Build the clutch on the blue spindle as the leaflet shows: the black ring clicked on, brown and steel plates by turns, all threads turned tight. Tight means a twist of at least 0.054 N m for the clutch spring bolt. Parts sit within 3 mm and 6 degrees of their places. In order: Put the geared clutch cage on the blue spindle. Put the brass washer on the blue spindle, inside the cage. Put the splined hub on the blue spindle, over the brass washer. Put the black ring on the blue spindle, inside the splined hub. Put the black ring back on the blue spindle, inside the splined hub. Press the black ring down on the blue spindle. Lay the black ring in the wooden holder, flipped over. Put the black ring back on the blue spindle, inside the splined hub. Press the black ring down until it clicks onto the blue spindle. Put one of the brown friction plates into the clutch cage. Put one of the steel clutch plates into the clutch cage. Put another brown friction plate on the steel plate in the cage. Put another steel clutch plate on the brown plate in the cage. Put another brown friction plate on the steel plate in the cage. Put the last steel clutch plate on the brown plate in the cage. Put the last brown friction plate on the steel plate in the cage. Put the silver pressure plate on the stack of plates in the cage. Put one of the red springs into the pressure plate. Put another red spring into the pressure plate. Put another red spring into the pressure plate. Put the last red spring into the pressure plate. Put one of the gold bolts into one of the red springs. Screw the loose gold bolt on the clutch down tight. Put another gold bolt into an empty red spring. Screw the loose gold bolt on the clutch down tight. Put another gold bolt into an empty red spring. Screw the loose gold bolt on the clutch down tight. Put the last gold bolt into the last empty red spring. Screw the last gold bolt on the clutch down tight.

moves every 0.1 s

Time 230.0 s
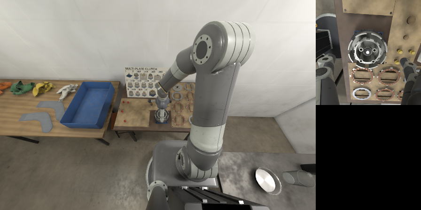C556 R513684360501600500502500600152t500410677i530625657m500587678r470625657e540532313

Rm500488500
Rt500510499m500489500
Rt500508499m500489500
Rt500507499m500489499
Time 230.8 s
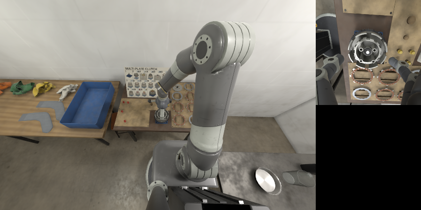C556 R513684360501600500502500600104t500431676i530625657m500558678r470625657e540532313

Rt500509500m500488500
Rt500509500m500488496
Rt500509500m500488491
Rt500509499m500487484
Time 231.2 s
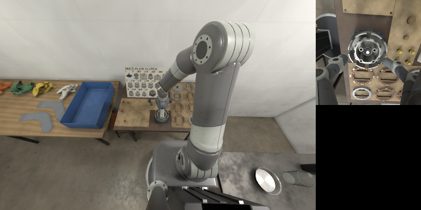C556 R513684360501600500502500600078t500440676i530625657m500541672r470625657e540532313

Rt500510500m500488486
Rt500510500m500489491
Rt500511494m500490497
Rt500512489m500494499
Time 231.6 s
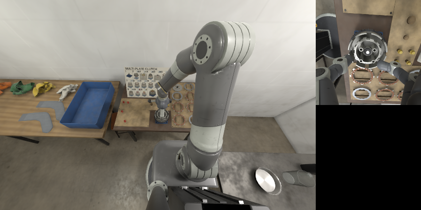C556 R513684360501600500502500600052t500453674i530625657m500528660r470625657e540532313

Rt500512485m500495500
Rt500513487m500495500
Rt500510491m500496500
Rt500507496
